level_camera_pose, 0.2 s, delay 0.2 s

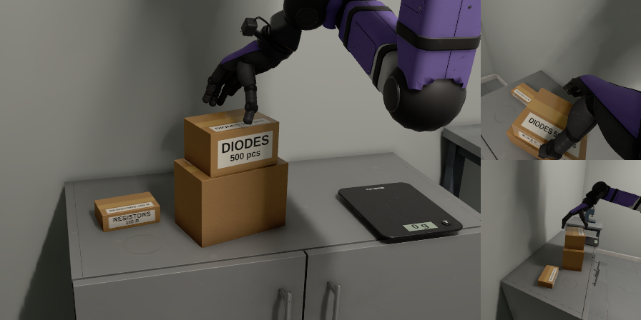R -17 330 1069, -25 95 -17, -56 0 83, 93, tips 15 -18 118, 21 111 115, 4 112 119, -12 113 115, -28 108 94. Camera 559, 1 37 93, 100 -2 0
R496583517475595483444500583093t500500500i500500500m500500500r500500500l500500500

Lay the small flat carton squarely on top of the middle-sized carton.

R477576522479597486447500585093t501505503i500493503m500492504r500492504l500493505
